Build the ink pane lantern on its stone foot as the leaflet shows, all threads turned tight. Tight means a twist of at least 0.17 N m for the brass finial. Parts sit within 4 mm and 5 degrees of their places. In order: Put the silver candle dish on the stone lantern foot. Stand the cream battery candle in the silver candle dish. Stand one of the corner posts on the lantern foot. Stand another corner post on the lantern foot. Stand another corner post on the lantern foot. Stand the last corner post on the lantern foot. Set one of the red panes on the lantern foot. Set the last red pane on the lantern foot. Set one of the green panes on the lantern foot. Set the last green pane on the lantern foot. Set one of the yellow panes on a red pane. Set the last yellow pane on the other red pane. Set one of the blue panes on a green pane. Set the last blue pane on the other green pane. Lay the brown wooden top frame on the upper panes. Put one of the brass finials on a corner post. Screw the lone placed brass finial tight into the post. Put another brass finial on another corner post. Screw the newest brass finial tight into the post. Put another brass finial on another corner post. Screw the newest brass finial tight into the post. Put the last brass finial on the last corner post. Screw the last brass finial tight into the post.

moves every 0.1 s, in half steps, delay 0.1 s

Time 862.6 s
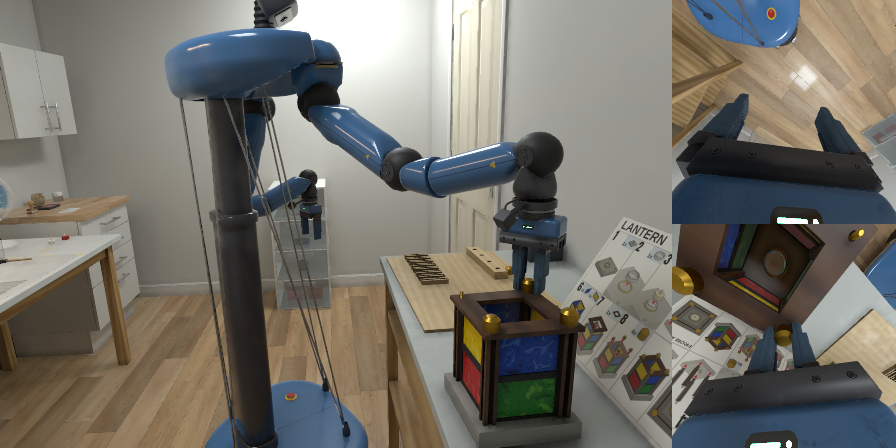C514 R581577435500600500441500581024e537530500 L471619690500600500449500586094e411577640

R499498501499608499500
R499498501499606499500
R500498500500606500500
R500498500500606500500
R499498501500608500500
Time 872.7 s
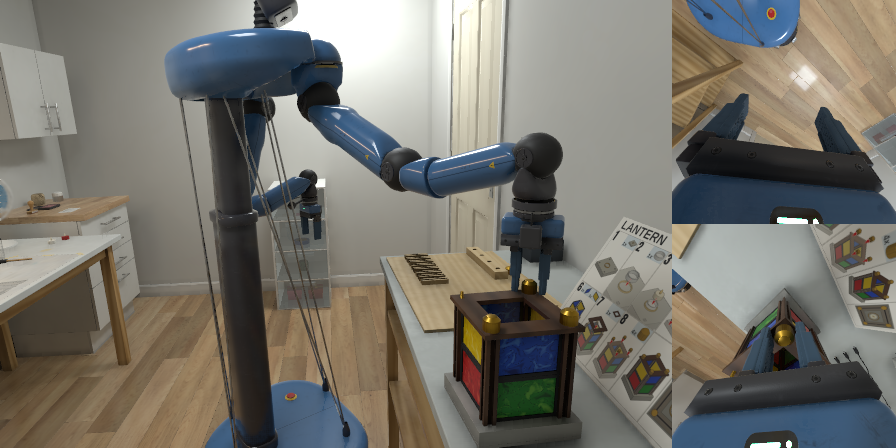C514 R581578434500600500597500474033e536530500 L471619690500600500449500586094e411577640

R499500501500394500500
R499500501500394500500
R500500500500396500500
R500498500500396500500
R500498500500394500500
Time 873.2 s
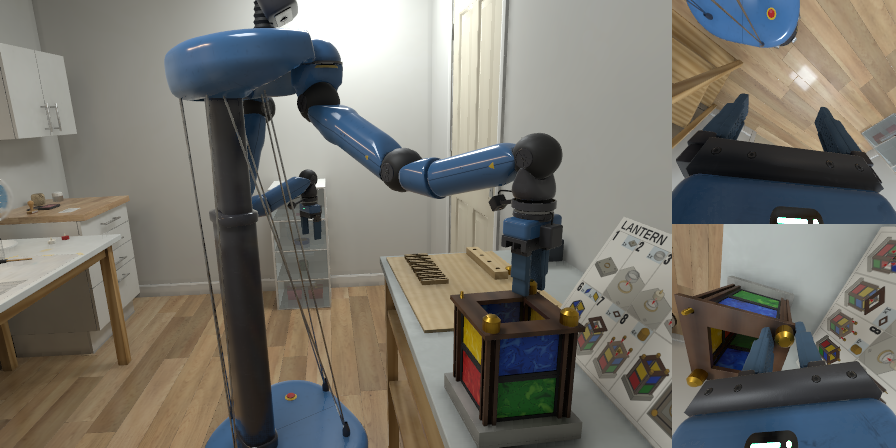C514 R581578435500600500573500568033e536531500 L471619690500600500449500586094e411577640

R500500500500394500500
R500500500500394500500
R500498500500394500500
R500498500500394500500
R500500500500394500500
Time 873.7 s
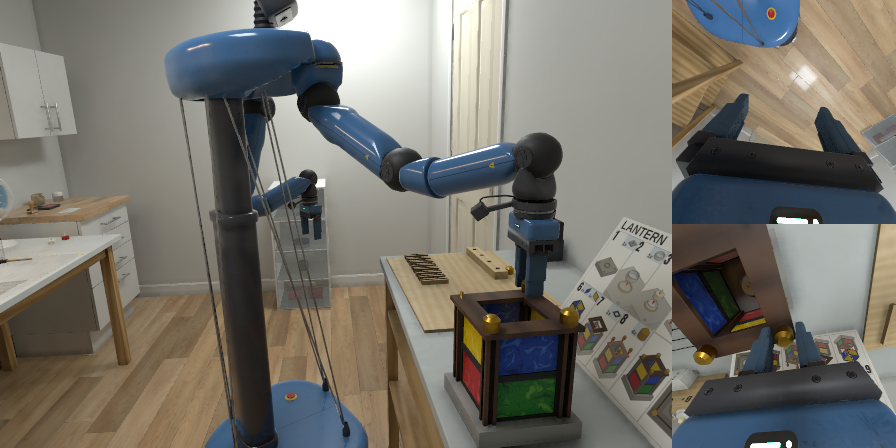C514 R581578435500600500481500598033e536530500 L471619690500600500449500586094e411577640

R500500500500396500500
R500500500500396500500
R500500500500394500500
R499500501500394500500
R499498501500394500467
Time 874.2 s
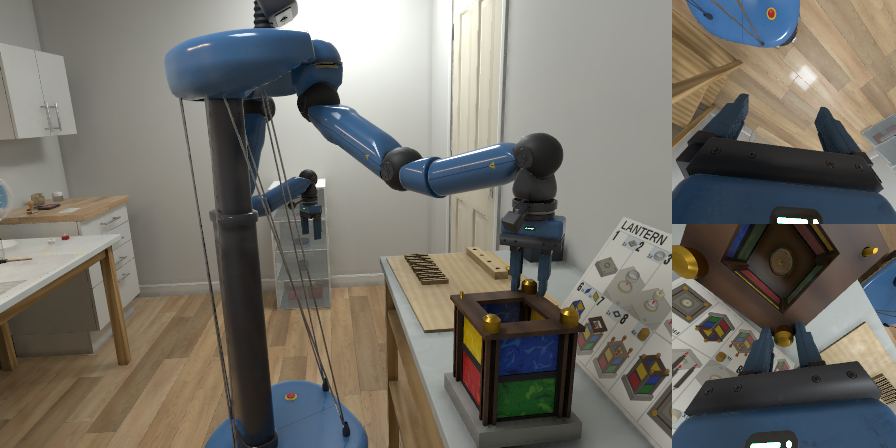C514 R581578435500600500407500536033e536530500 L471619690500600500449500586094e411577640

R500498500500394500500
R500498500500402500500
R500500500500438500500
R500500500500476500500
hold
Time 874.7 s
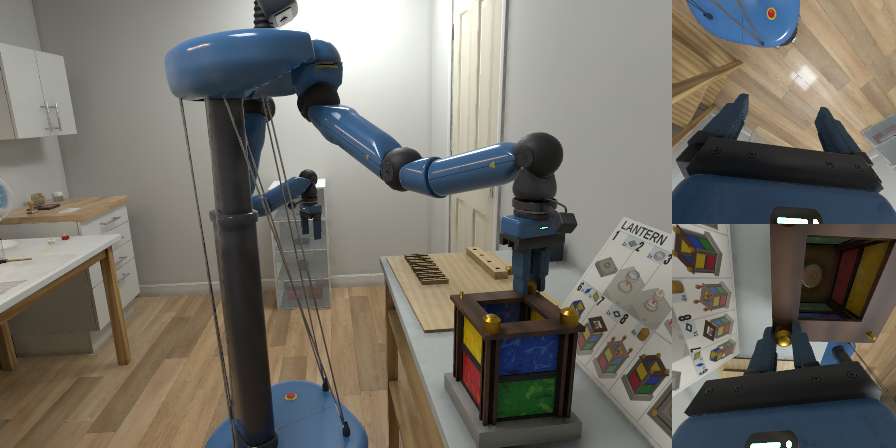C514 R581578435500600500405500468024e536530500 L471619690500600500449500586094e411577640

hold
R500500500500544500500
R500500500500588500500
R500500500500600500500
R500500500500600500500
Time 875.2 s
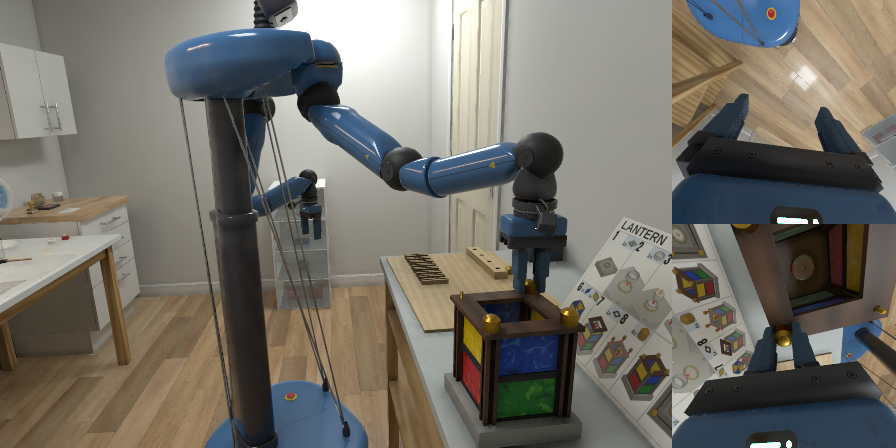C514 R581578435500600500402500519024e536530500 L471619690500600500449500586094e411577640

R500500500500602500500
R500500500500602500500
R500500500500602500500
R500500500500602500500
R500500500499602501500
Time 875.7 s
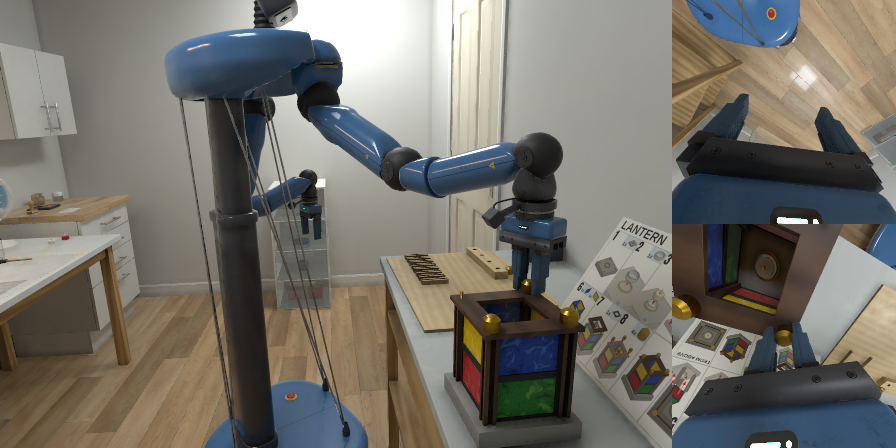C514 R581578435500600500461500592024e536530500 L471619690500600500449500586094e411577640

R500500500499604501500
R500500500500604500500
R500500500500602500500
R500500500500602500500
R500500500500602500500
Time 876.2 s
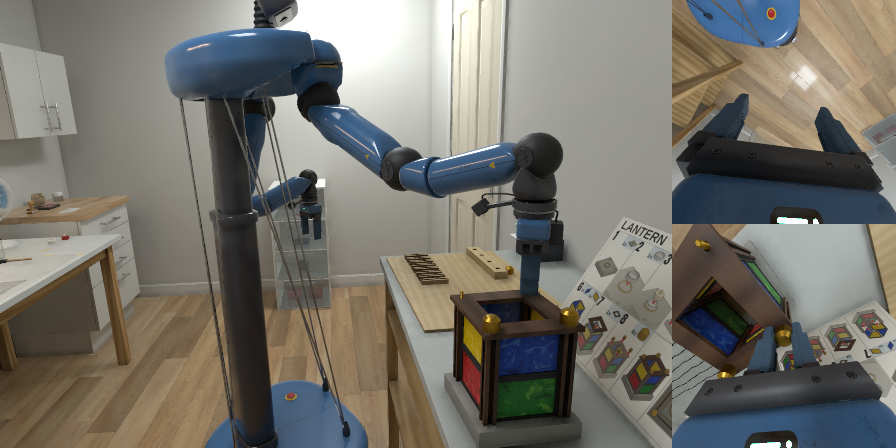C514 R581578435500600500555500583024e536530500 L471619690500600500449500586094e411577640

R500500500500602500500
R500500500500602500500
R500500500500602500500
R500500500500602500500
R500500500500604500500
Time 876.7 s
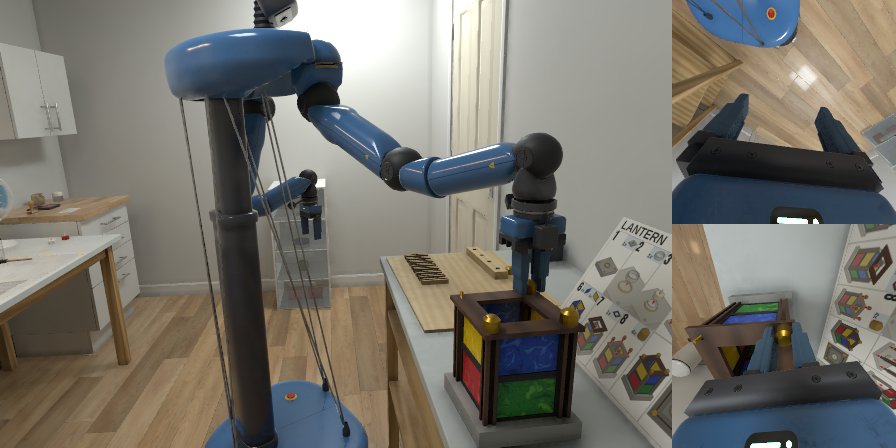C514 R581578434500600500600500501024e536530500 L471619690500600500449500586094e411577640

R500500500500604500500
R500500500500602500500
R500500500500602500500
R500500500500604500500
R500500500500598500500
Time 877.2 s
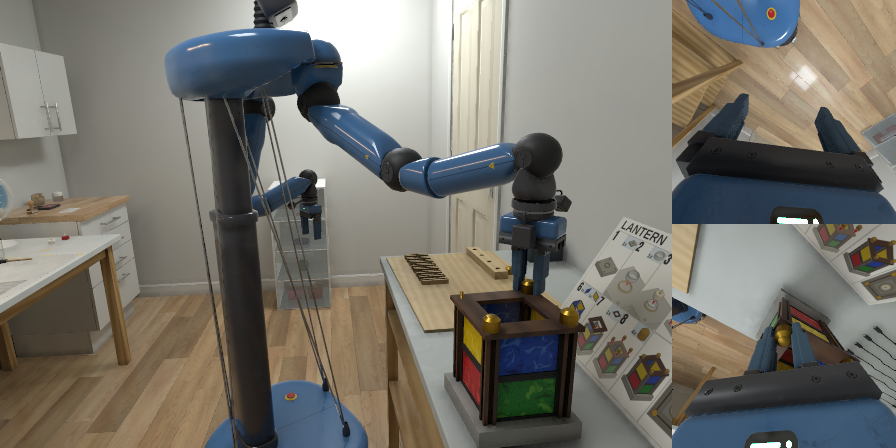C514 R581578435500600500556500417025e536530500 L471619690500600500449500586094e411577640

R500500500500560500500
R500500500500522500500
hold
hold
R500500500500538500500
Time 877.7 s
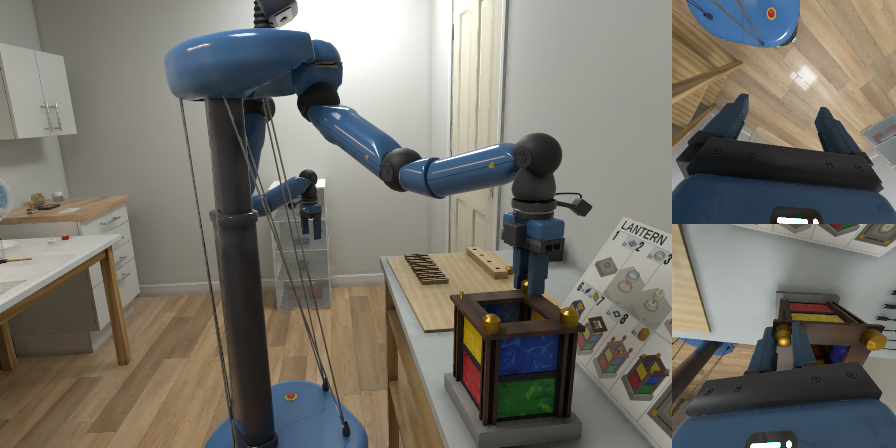C514 R581578435500600500532500405024e536531500 L471619690500600500449500586094e411577640

R500500500500578500500
R500500500500592500500
R500500500500586500500
R500500500500554500500
hold
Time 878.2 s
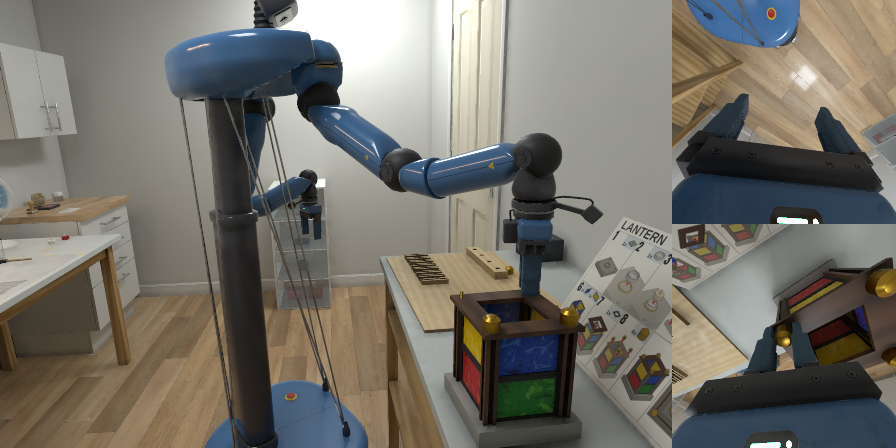C514 R581578434500600500465500406025e536531500 L471619690500600500449500586094e411577640

hold
hold
R499500501500502500514
hold
hold
hold
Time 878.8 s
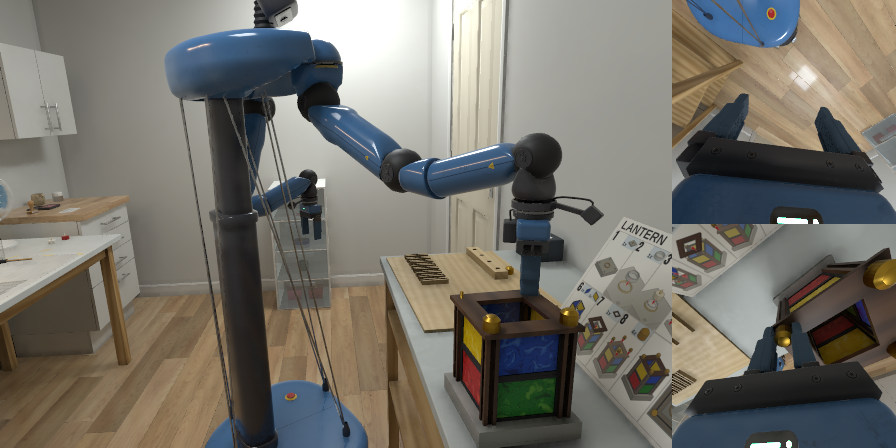C514 R581578435500600500464500407029e536531500 L471619690500600500449500586094e411577640

hold
hold
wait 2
R500498500500456500500
R500498500500412500500
R500500500500400500500
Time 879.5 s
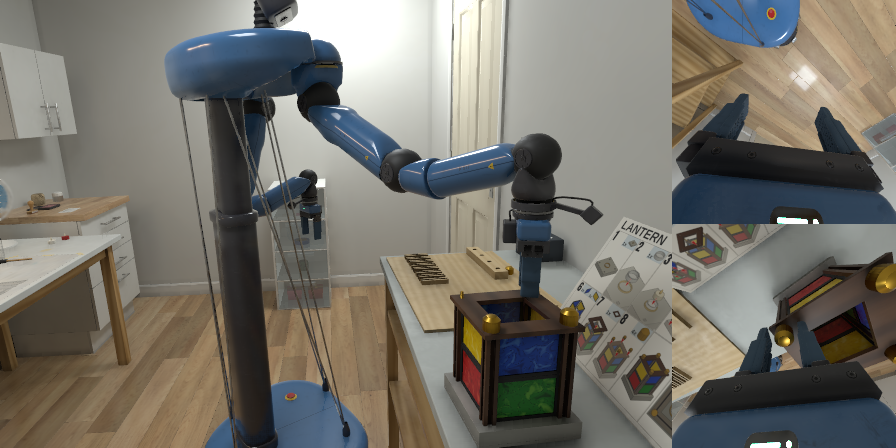C514 R581578435500600500486500401038e536531500 L471619690500600500449500586094e411577640

R500500500500406500500
R500498500500442500500
R500498500500480500500
hold
R500500500500500500462
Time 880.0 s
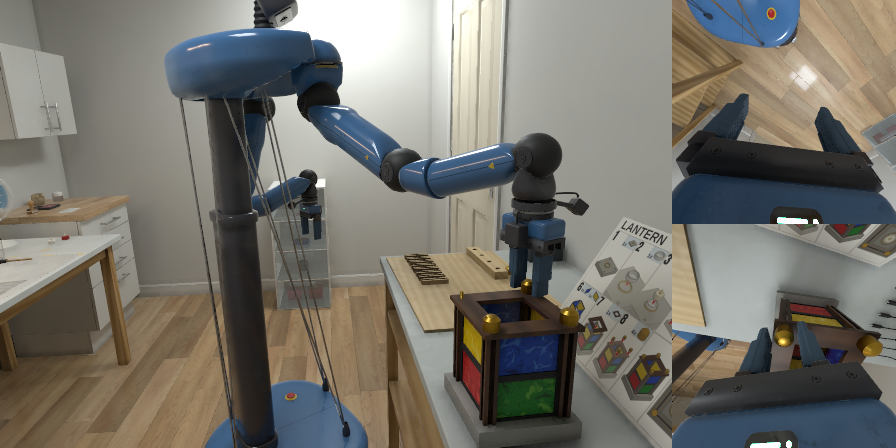C514 R581578435500600500540500409038e536531500 L471619690500600500449500586094e411577640

hold
hold
hold
hold
hold
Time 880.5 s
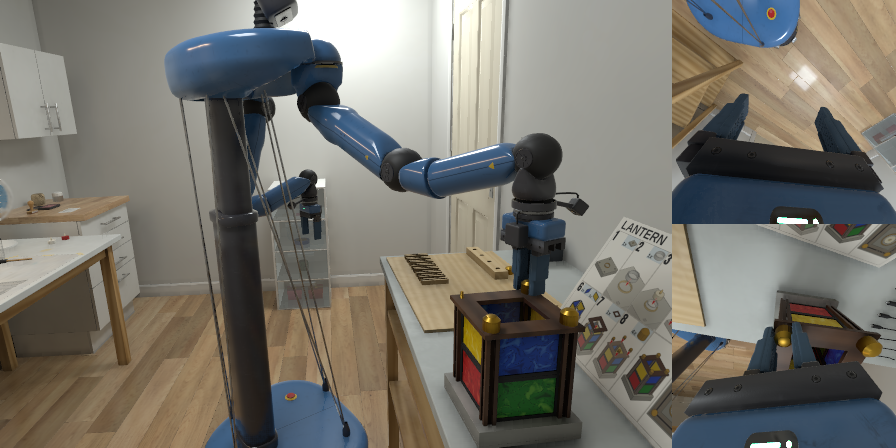C514 R581578435500600500540500409024e536531500 L471619690500600500449500586094e411577640

hold
R500500500500498500500
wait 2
R500500500500540500500
R500500500500584500500
R500500500500600500500
R499500501500596500500
R499500501500562500500
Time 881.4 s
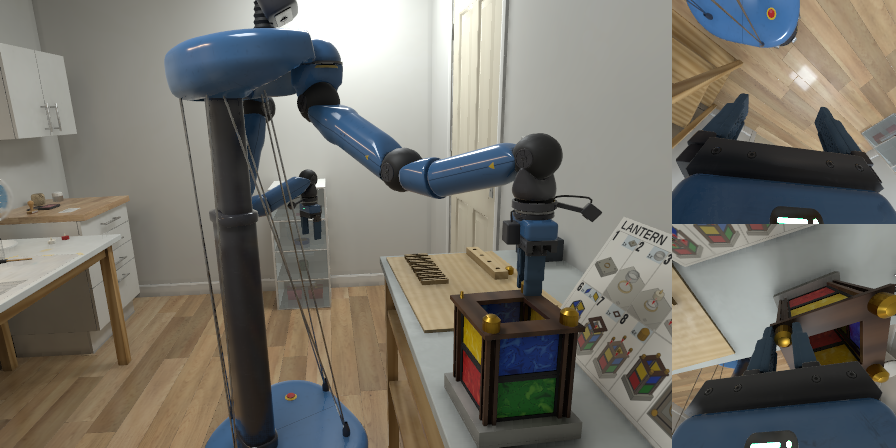C514 R581578435500600500474500403024e536531500 L471619690500600500449500586094e411577640

hold
hold
hold
R500498500500530500500
R500498500500556500500
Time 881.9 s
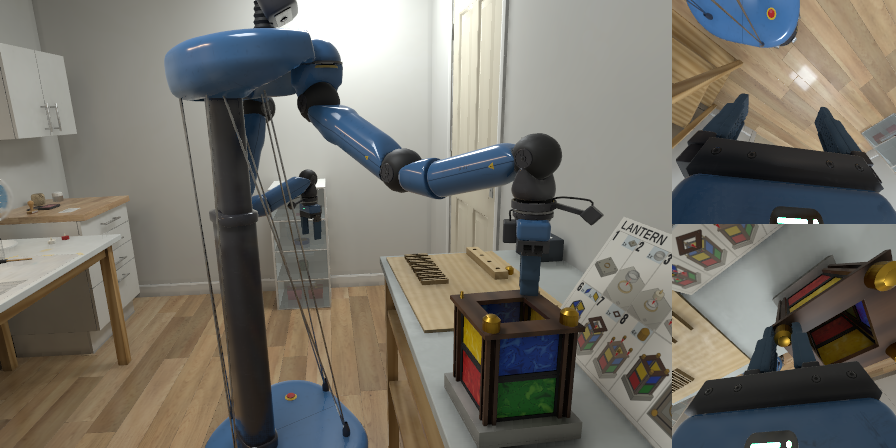C514 R581578435500600500458500409025e536531500 L471619690500600500449500586094e411577640

R500498500500540500500
R500500500500514500500
hold
hold
R500500500500500500514
hold
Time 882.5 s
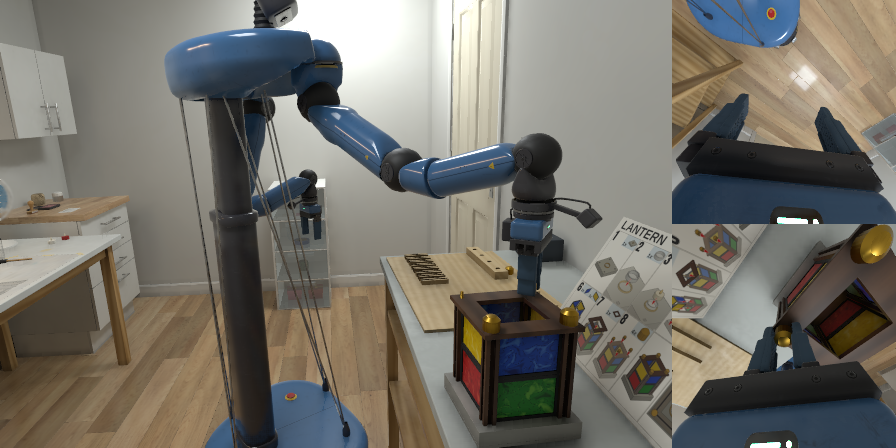C514 R581578435500600500442500418024e536531500 L471619690500600500449500586094e411577640

hold
hold
hold
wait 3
R500494500 L500496500
R500480500e500482500 L500482500e500482500
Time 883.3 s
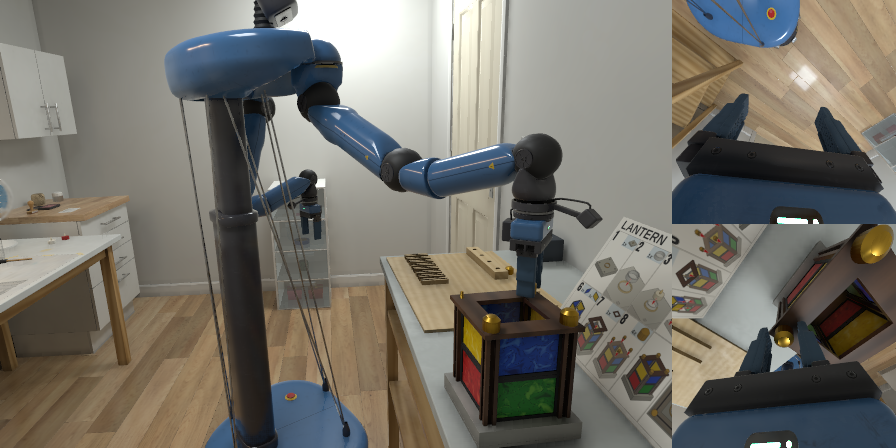C514 R581578434500600500442500418038e536531500 L471618690500600500449500586094e411577640

R500464500e500464500 L500466500e500464500
R499454501e500456500 L500454500e500456500
R499452501e500456500 L499452501e501458501
R500452500e501456499 L499452501e501460501
R500460500e500460500 L500462500e500460500
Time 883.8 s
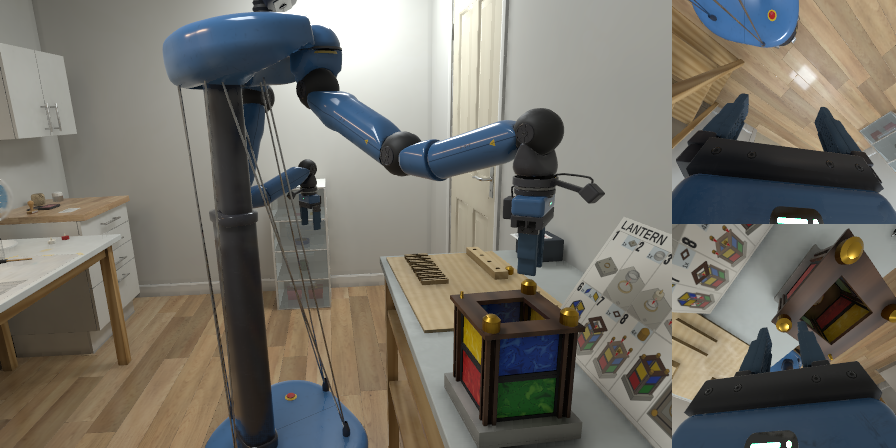C514 R581565434500600500442500418038e536519500 L471606690500600500449500586094e411566641

R500476500e499468501 L500478500e499464499
L500492500
hold
hold
R500498500
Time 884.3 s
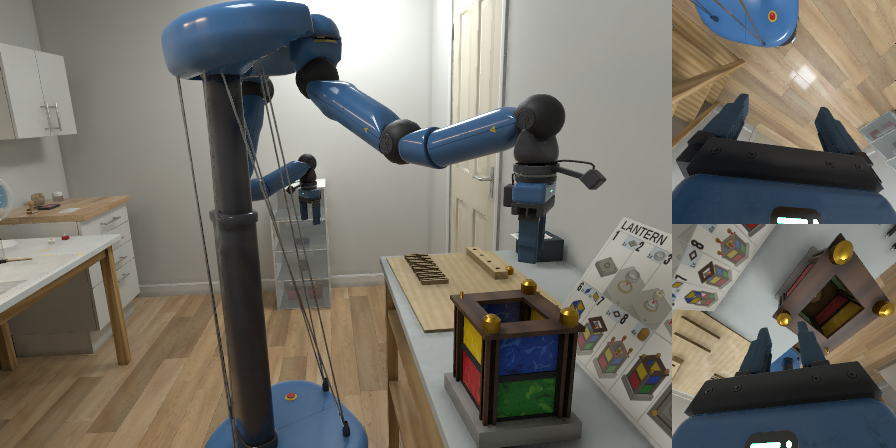C514 R581563434500600500442500418038e536515500 L471603690500600500449500586094e411562640

hold
R501502507500496500508 L500500500
R507506518500486500500
R514510531500476500500
R519512541500468500500
R522514547500464500500
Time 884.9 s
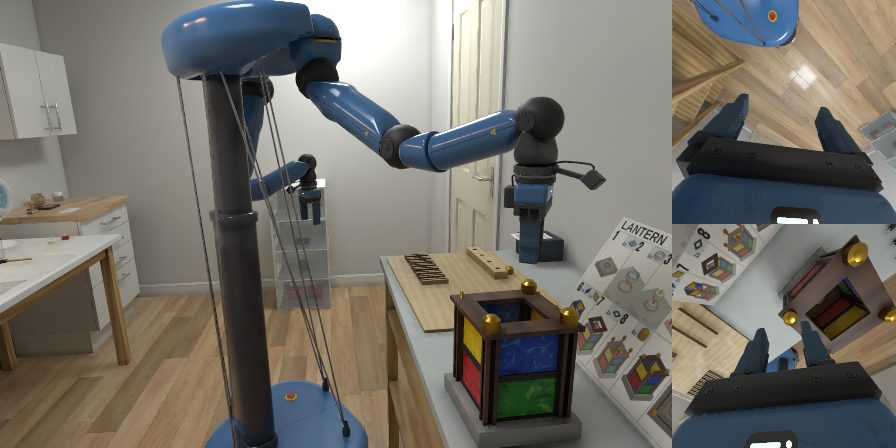C514 R584564439500600500454500411046e537521504 L471604690500600500449500586094e411562640

R522516547501462501500
R520516545500462500500
R520516545500462500500
R519516547500464500500
R520514545500464500500
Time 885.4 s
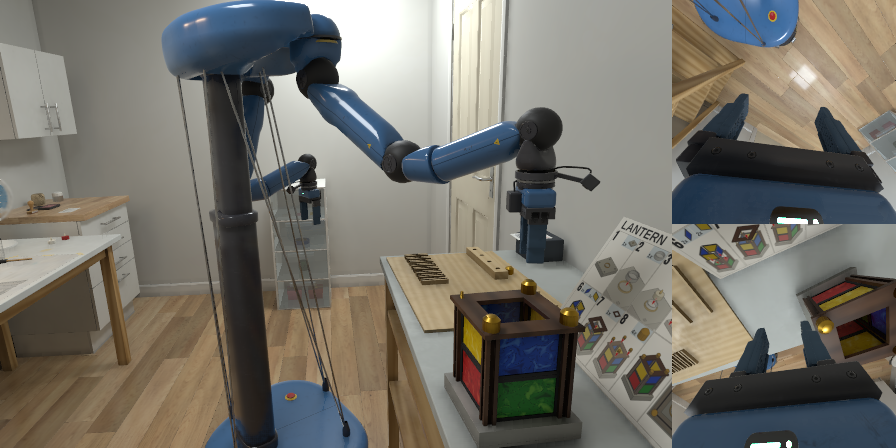C514 R589569452500600500489500401046e538529512 L471604690500600500449500586094e411562640

R520516545501462501500
R519514544503462500500
R517516545501462499500
R516514544500462500500
R516516544500464500500
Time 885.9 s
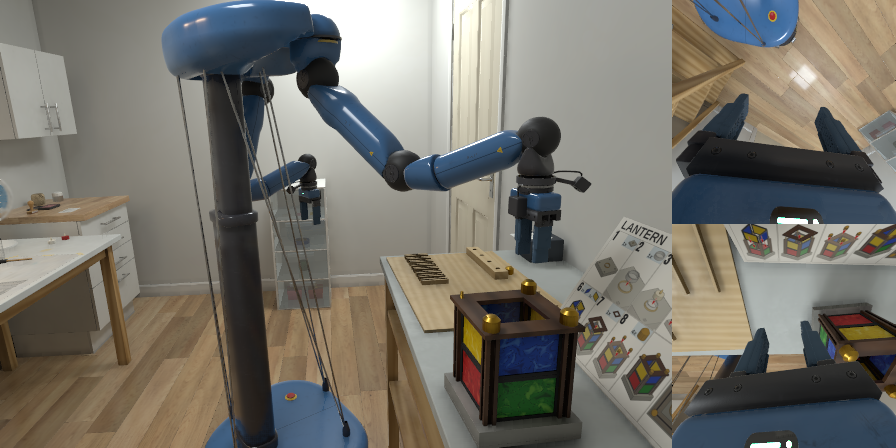C514 R595573465500600500525500403046e539535520 L471604690500600500449500586094e411562640

R516516544500464500500
R516516544500462500500
R516514541500462500500
R516516541500464500500
R513516541501464499500
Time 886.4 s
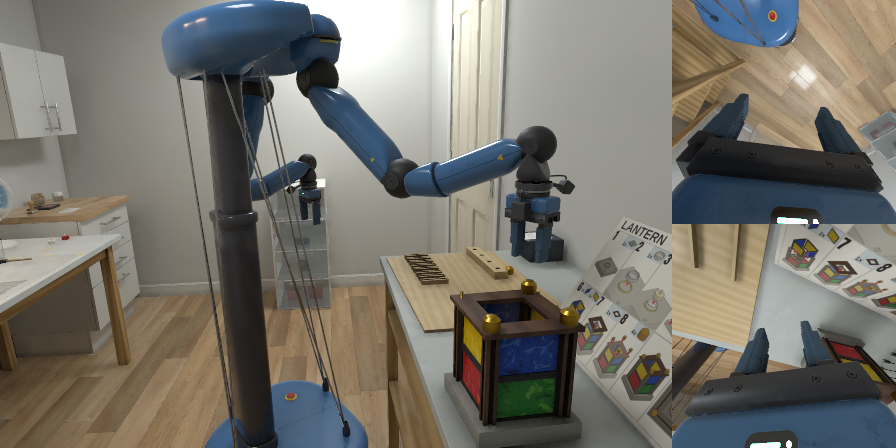C514 R599578477500600500558500418046e540540527 L471604690500600500449500586094e411562640

R512516542501462499500
R512514540500462500500
R512514540500462500500
R512516540500464500500
R512516540500464500500
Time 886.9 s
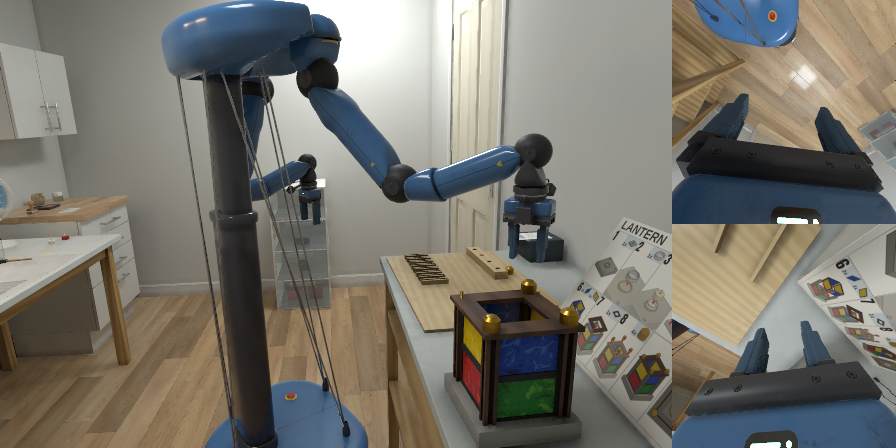C514 R603582488500600500583500444046e539544533 L471604690500600500449500586094e411562640

R510516538500462500500
R509514540501462501500
R507516538501464501500
R509516540500464500500
R509514540500462500500
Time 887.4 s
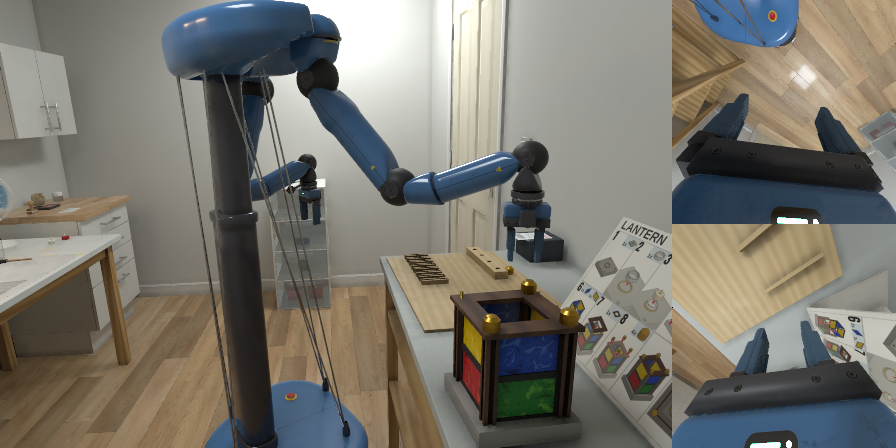C514 R605587499500600500597500477046e538547539 L471604690500600500449500586094e411562640

R510514541500462500500
R510516541501462499500
R510516544501462499500
R512516545500464500500
R513516547500464500500
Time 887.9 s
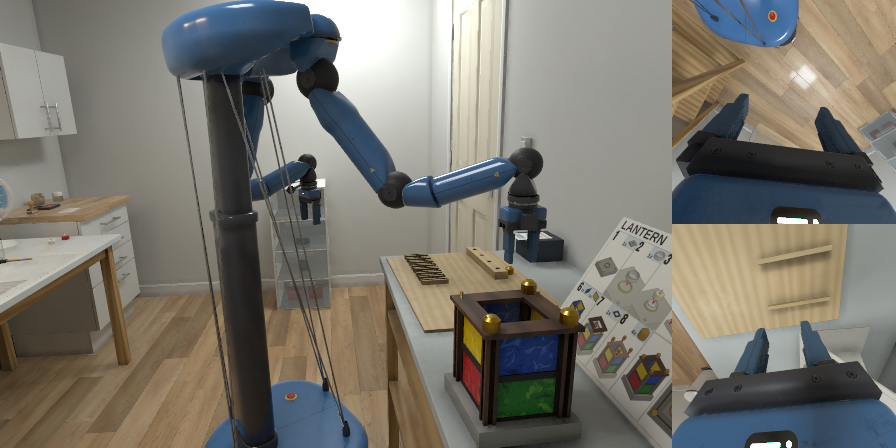C514 R608591511500600500599500514046e538550545 L471604690500600500449500586094e411562640

R513514547500462500500
R513514549500462500500
R514516551500464500500
R514516551500464500500
R514516551500462500500
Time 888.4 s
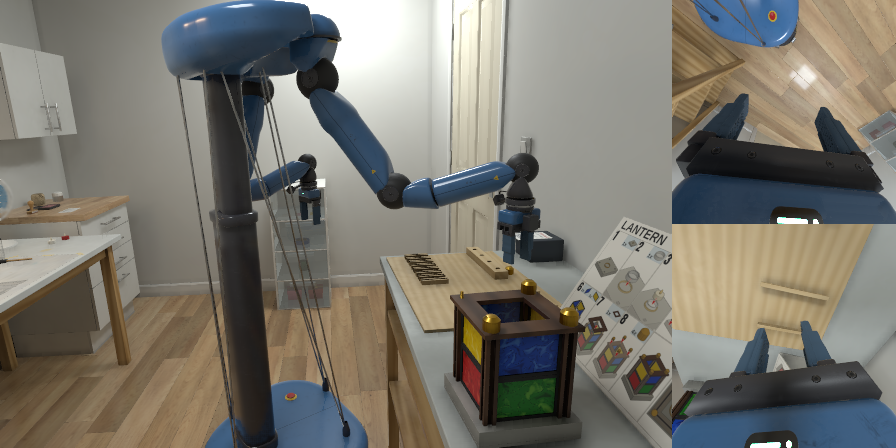C514 R612596524500600500588500548046e538551551 L471604690500600500449500586094e411562640

R515516554501462499500
R516514555501464499500
R517514556500464500500
R520514556500462500500
R519516558500462500500
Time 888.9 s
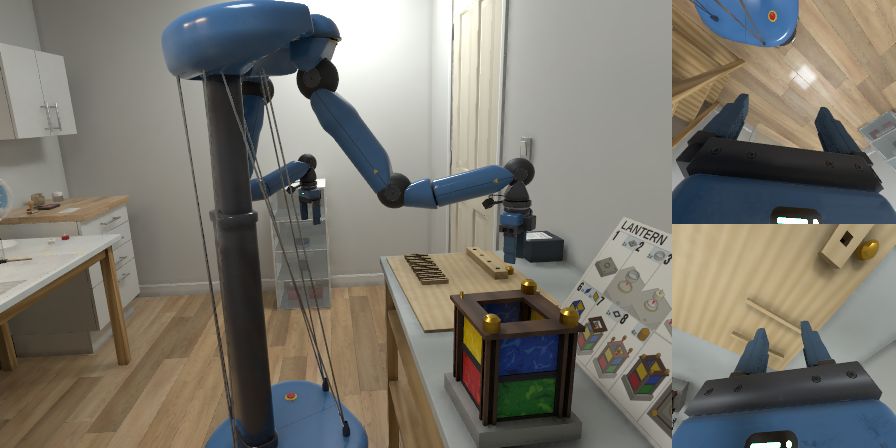C514 R617600540500600500565500576046e539551557 L471604690500600500449500586094e411562640

R519516558500462500500
R519516561500462500500
R519514561500464500500
R520514562501464499500
R522514563501462499500
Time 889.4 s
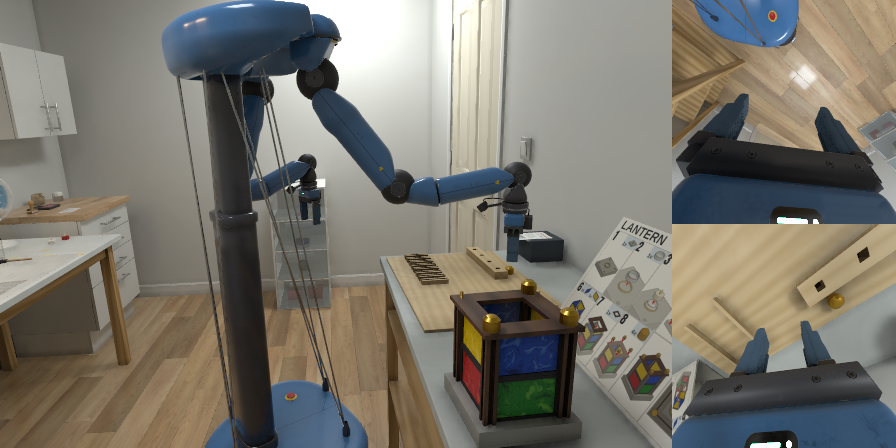C514 R622605556500600500533501594046e543549564 L471604690500600500449500586094e411562640

R520514562500464500500
R520516559500466500500
R520518554500468500500
R513524544500474500500
R509526531501482499500
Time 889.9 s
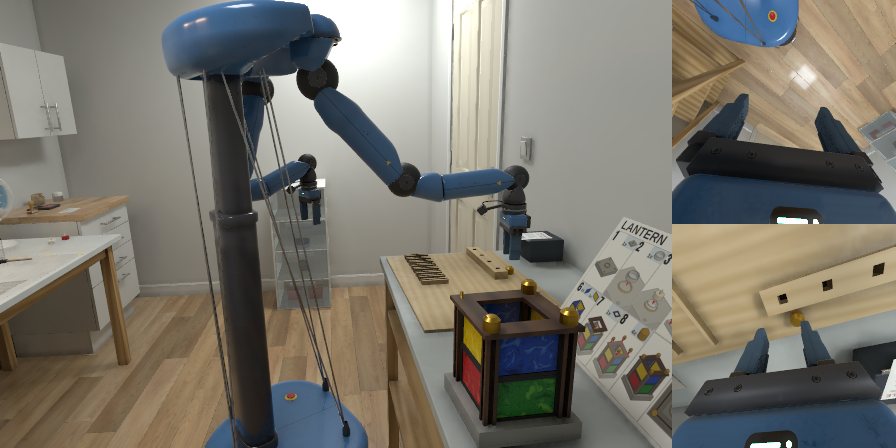C514 R628610573500600499500501600046e548545570 L471604690500600500449500586094e411562640

R504526516503490500500
R503516506
R501506501
hold
hold
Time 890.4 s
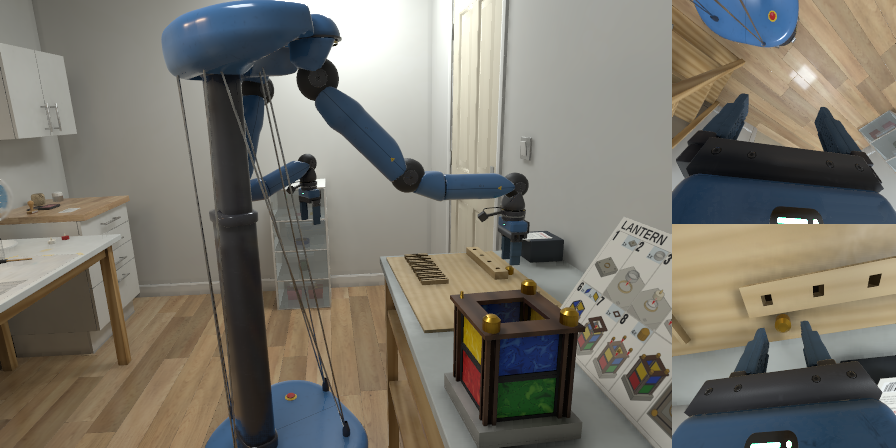C514 R629614576500600501494499600046e550544571 L471604690500600500449500586094e411562640

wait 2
R499518499499500499500
R499536499
R499540499
R499534499500498500500
R499520499
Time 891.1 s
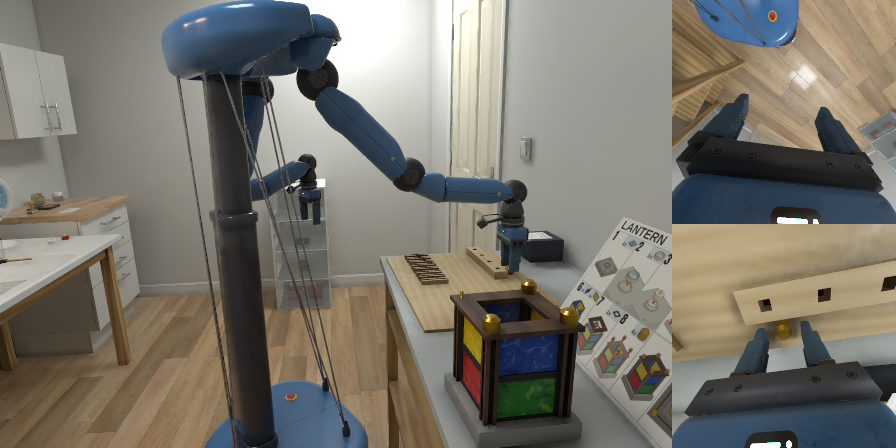C514 R628622576500600500494500600046e551543571 L471604690500600500449500586094e411562640

hold
hold
R499498501500500500460
R500500500500500500460
R500500500500500500460
hold
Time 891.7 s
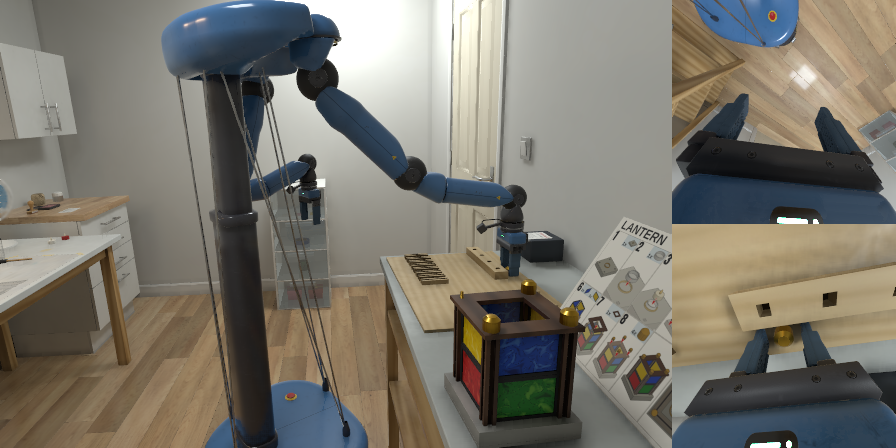C514 R628623576500600500493500600040e551542571 L471604690500600500449500586094e411562640

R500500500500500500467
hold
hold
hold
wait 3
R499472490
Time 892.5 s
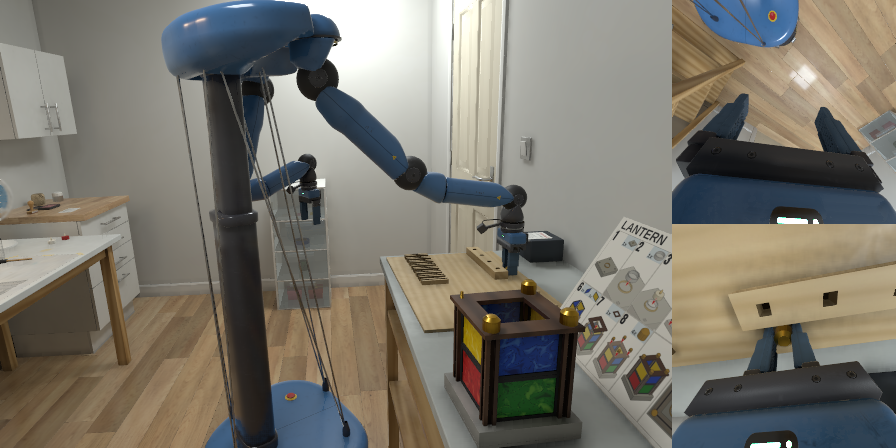C514 R628623576500600500493500600024e551542571 L471604690500600500449500586094e411562640

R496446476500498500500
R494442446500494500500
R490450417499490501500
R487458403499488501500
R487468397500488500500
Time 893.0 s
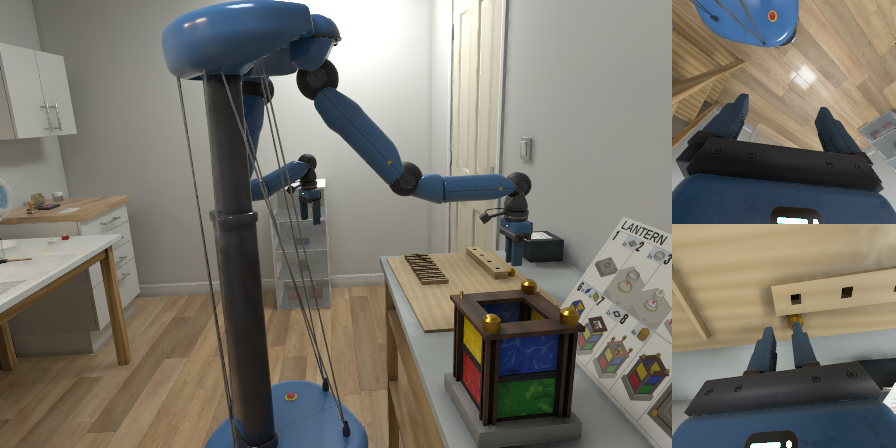C514 R627610562500600500488500599014e546547564 L471604690500600500449500586094e411562640

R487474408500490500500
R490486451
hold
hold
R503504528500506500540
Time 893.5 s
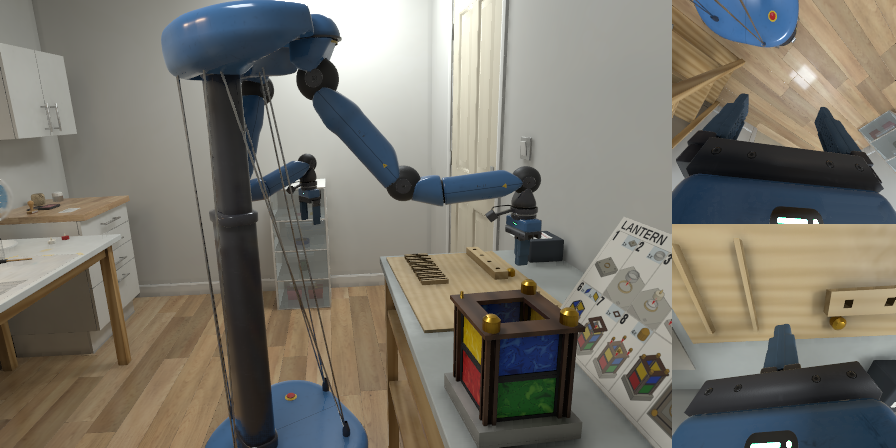C514 R624606546500600500482500598000e545547559 L471603690500600500449500586094e411562640

R507508555500514500540
R509512573500518500540
R510514581500518500539
R508520569500516500500
R505526547500512500500
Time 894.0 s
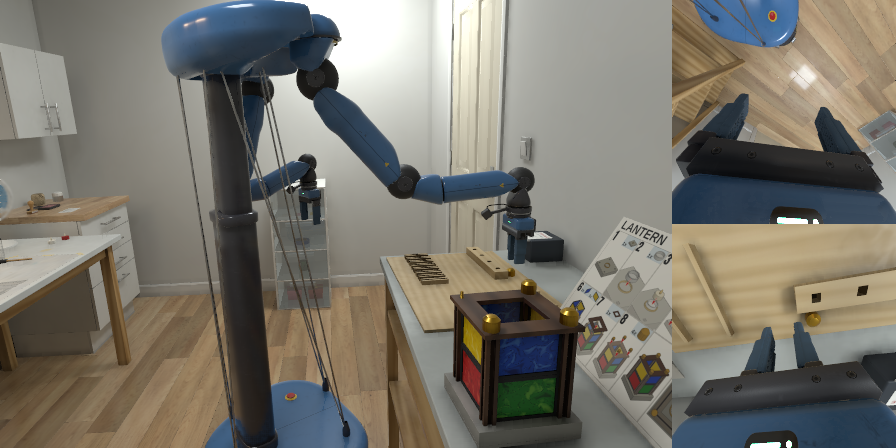C514 R626609563500600500495500600043e547547566 L471604690500600500449500586094e411562640

R503526523
R501520507
R500510500
hold
R500500500
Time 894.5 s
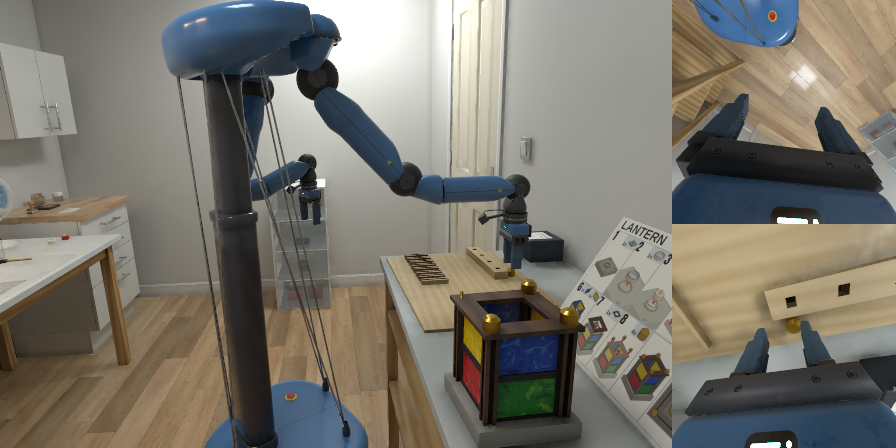C514 R627615568500600500499500600046e547546568 L471603690500600500449500586094e411562640

hold
hold
hold
hold
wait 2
R499498499
